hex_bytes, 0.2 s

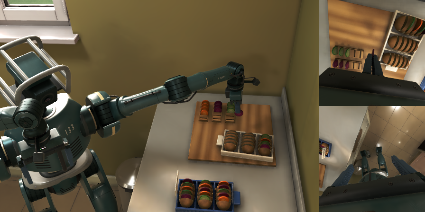R -364 759 701, 0 100 0, -86 0 -50, 110. L 277 1014 1241, 13 99 -1, -22 2 -98, 4. Base. Camera 1136, -4 62 79, 100 7 0

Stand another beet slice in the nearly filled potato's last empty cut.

8008008008008008000009D59518237FE8BA830F4A800800800
